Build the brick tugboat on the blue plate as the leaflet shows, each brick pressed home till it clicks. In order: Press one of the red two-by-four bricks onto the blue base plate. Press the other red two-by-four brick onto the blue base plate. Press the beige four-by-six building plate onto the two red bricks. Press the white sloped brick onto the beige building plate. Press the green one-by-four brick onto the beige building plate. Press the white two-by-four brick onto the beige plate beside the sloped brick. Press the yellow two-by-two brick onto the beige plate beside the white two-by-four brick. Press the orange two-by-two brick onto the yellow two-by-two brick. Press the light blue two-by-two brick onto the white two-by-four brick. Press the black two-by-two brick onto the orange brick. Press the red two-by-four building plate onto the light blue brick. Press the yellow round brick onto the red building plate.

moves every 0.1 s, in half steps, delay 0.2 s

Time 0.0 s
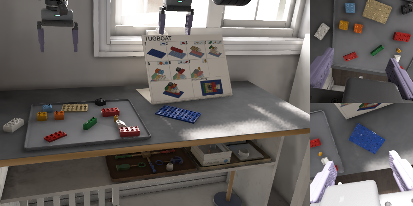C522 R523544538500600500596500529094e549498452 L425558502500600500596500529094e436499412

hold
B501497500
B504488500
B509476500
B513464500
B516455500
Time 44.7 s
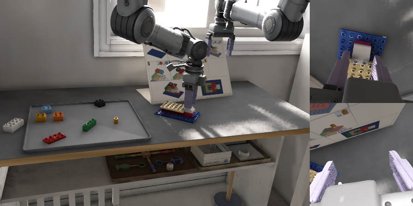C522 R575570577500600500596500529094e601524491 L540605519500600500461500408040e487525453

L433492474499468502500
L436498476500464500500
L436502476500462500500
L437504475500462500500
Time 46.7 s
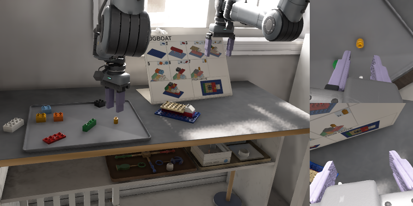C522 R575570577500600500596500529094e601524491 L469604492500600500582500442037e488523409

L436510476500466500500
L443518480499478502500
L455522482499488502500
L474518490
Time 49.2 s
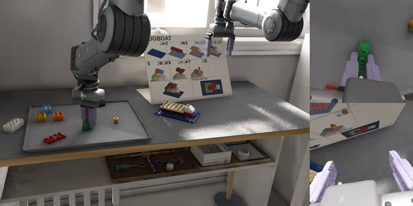C522 R575570577500600500596500529094e601524491 L452617485500600500594500466014e486524412

hold
L500482500
L506462502
L527450518
L548448534500502500500
L569460549
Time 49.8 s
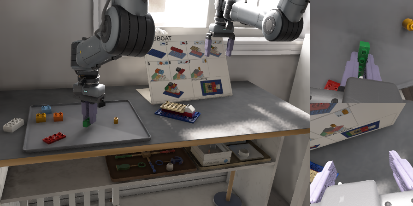C522 R575570577500600500596500529094e601524491 L454610486500600500594500466014e490524411

L578476554500502500500
L582486558500504500500
L585490558
L585492558500502500500
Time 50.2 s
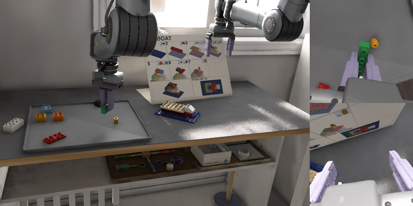C522 R575570577500600500596500529094e601524491 L471604498500600500593500464014e489524413

L585492558501504498500
L585492558
L585492558500502500500
L585492558500504500500
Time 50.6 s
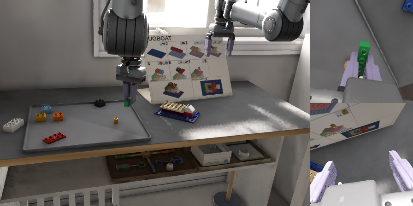C522 R575570577500600500596500529094e601524491 L490602510500600500593500462014e487526422

L585492558
L585496558
L579500555500502500500
L563508544
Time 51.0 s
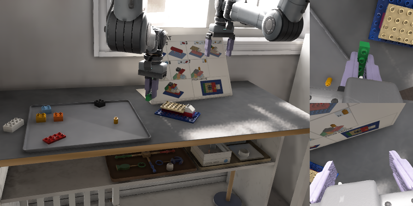C522 R575570577500600500596500529094e601524490 L508601523500600500592500461014e488527437

L543516530501502498500
L521518513
L506512502
L500506500
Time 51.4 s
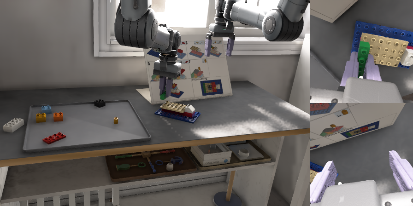C522 R575570577500600500596500529094e601524490 L519603530500600500591500459014e492526446

hold
hold
hold
L497510500
L499518502
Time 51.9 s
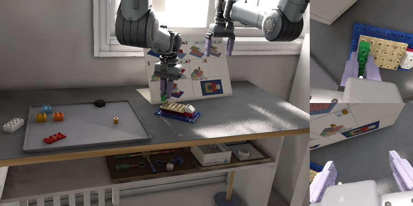C522 R575570577500600500596500529094e601524491 L519604530500600500591500459014e492526446

L499520502
L500518500
L500514500
L500508500
